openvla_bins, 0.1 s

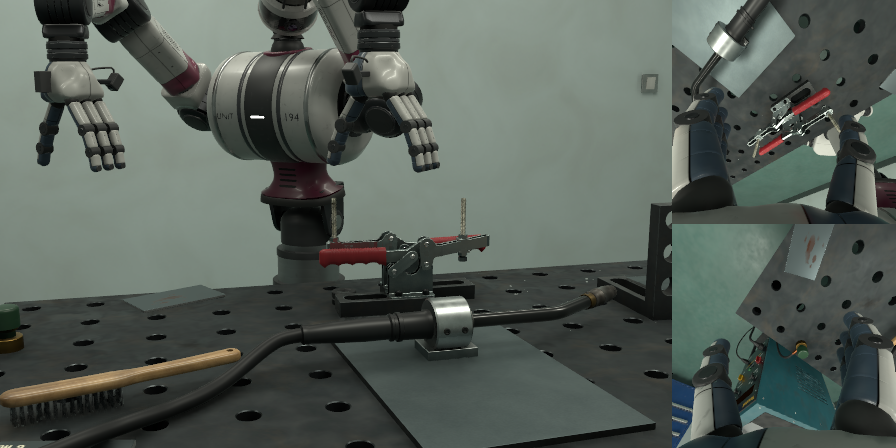R -404 -102 1197, 1 98 18, 84 9 -53, 126, tips 0 -75 145, 23 74 147, 0 74 147, -23 74 147. L 61 -95 1098, 1 98 18, -84 -9 53, 126, tips 0 76 145, 23 -74 147, 0 -74 147, -23 -74 147. Camera 354, -1 -98 -18

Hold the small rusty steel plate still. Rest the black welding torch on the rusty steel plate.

128 128 128 128 128 128 255 128 128 128 128 128 128 128 128 128 128 128 128 128 132 129 133 132 128 255 128 128 128 128 128 128 128 128 128 128 128 128
